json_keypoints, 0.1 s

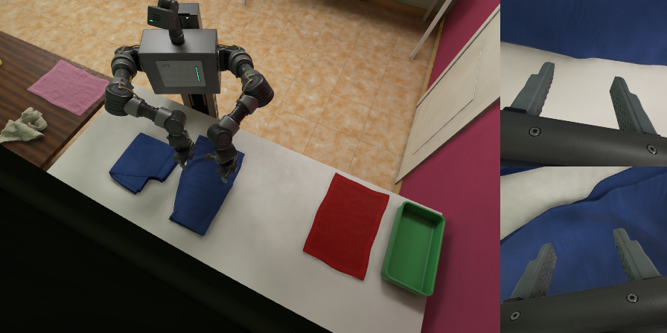R 521 27 81, 1 -1 -100, -89 46 -1, 64. L 608 228 116, 0 0 -100, -89 46 0, 62. Base. Camera 1158 307 1272, -45 2 -89, 2 100 1
{"right": {"points": [520.2, 27.3, 201.5, 558.1, 7.4, 81.8, 483.7, 45.7, 81.1]}, "left": {"points": [608.7, 228.3, 235.9, 572.1, 246.9, 116.0, 644.6, 209.4, 115.9]}, "base": [0.0, 0.0, 0.000]}

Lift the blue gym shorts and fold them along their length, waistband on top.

{"right": {"points": [519.8, 25.5, 189.3, 556.5, 5.7, 69.3, 482.5, 44.6, 69.3]}, "left": {"points": [610.4, 224.6, 215.7, 573.9, 243.1, 95.7, 646.4, 205.5, 95.7]}}
